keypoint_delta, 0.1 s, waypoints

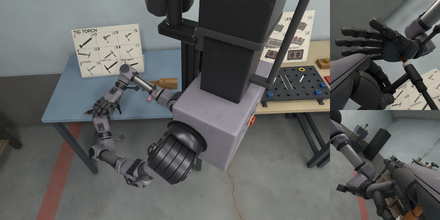R -340 867 695, -27 89 -37, -49 -46 -74, 29, tips 56 104 75, 30 143 97, 5 153 102, -20 145 98, -44 122 85. L -385 876 740, -9 7 99, 14 99 -6, 14, tips 16 -31 124, 22 -60 125, 5 -60 125, -12 -59 122, -30 -55 109. Base. Camera 1803, -6 78 63, 100 7 0

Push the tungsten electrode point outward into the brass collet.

R502479500499499498499498499t500500500i500500500r500500500l500500500 L500499500499487501503515499t505462481i498523490m500511494r499505498l500500500 B500500500
